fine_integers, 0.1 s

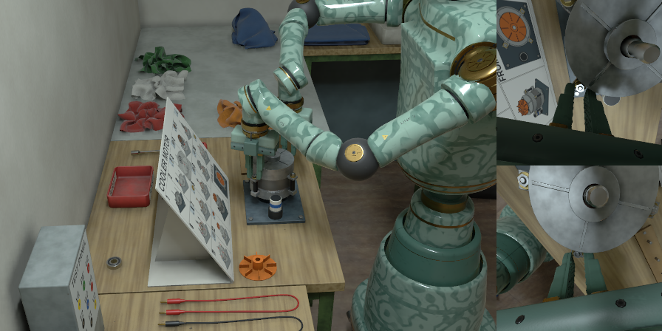R 439 -34 116, -1 1 -100, 93 -35 -1, 14. L 539 73 115, 1 -1 -100, -93 36 -1, 14. Base. Camera 635 1354 946, -5 -84 -53, -100 7 -1
43869,-3410,11571,-25746,-17774,89,1416,53950,7344,11543,-17736,25862,-201,1416,0,0,0

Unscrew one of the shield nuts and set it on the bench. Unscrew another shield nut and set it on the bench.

43629,-3282,11564,-28651,-12544,56,2416,54139,7213,11546,-12533,28685,-145,2416,1,17,-3
